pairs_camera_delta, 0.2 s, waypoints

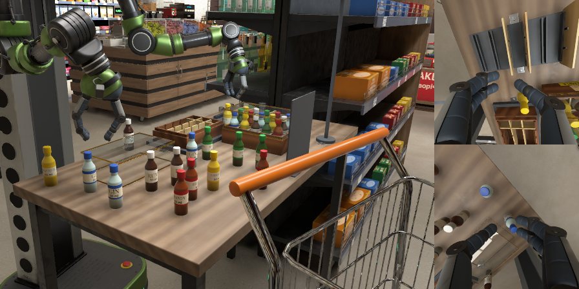R -281 -26 918, -17 95 27, -94 -7 -34, 32, tips 0 -25 146, 12 24 147, -12 24 147. L 70 -205 1586, -12 90 41, 65 38 -66, 25, tips 0 22 145, 12 -21 147, -12 -21 146. Base. Camera 1283, 3 -95 -32

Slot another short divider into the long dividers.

R: position x=+0 y=+0 z=+0 grip=+1 thumb thumb_x=+0 thumb_y=+0 thumb_z=+0 index index_x=+0 index_y=+1 index_z=+0 middle middle_x=+0 middle_y=+1 middle_z=+0 | L: position x=+20 y=+7 z=+31 rotation rx=+0.2 ry=-10.3 rz=-4.0 grip=+1 thumb thumb_x=+0 thumb_y=+0 thumb_z=+0 index index_x=+0 index_y=-1 index_z=+0 middle middle_x=+0 middle_y=+0 middle_z=+0 | base forward=+0 left=+0 turn_left=+0.0
